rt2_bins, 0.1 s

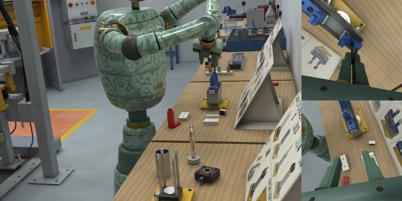R 493 -193 258, -26 56 -79, 97 15 -21, 42. L 412 88 189, 3 2 -100, -69 73 -1, 4. Base. Camera 1147 -1761 610, -49 82 -28, 87 49 -9

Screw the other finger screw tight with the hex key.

0 128 128 128 128 128 128 158 128 128 128 128 127 91 255 128 128 128
